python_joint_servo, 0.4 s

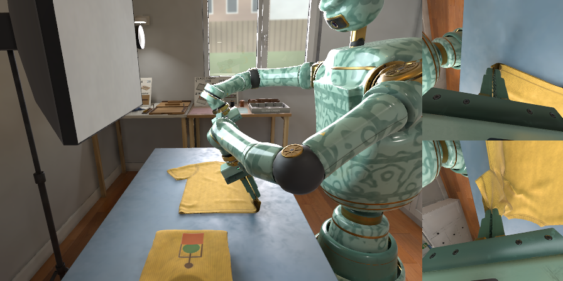R joints 96 42 -95 98 152 -123 2, 415 -209 136, -48 0 -88, 87 12 -48, 2. L joints 73 29 -78 99 136 -126 25, 384 112 65, -44 -1 -90, 90 1 -44, 4. Torso joints 280. Base. Camera 482 839 461, 4 -95 -30, -100 -3 -2
right.servo_j([1.673, 0.735, -1.664, 1.708, 2.652, -2.138, 0.032])
right.gripper.move(0.002)
left.servo_j([1.275, 0.509, -1.367, 1.730, 2.371, -2.196, 0.437])
left.gripper.move(0.004)
torso.move(0.280)
base.move(0.000, 0.000, 0.000)

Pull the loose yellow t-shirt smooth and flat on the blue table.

right.servo_j([1.710, 0.861, -1.691, 2.019, 2.550, -1.997, 0.278])
right.gripper.move(0.000)
left.servo_j([1.252, 0.554, -1.369, 1.912, 2.237, -2.144, 0.525])
left.gripper.move(0.006)
